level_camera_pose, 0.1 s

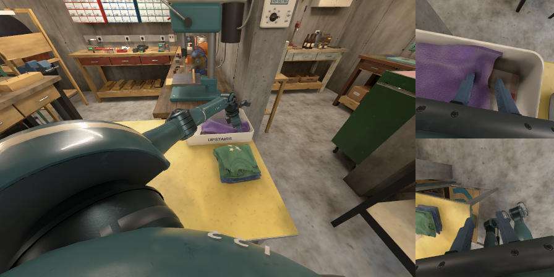R 370 323 -10, -5 93 37, 37 36 -85, 42. L 178 486 631, 40 91 8, 6 6 -100, 39. Base. Head 45 41. Camera 1341, 0 66 75, 100 0 0
R592581247495593537537536415042 L544622408540591508506506400039 B500500500 E500500

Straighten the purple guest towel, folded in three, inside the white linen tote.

L545621407540591508506506400042
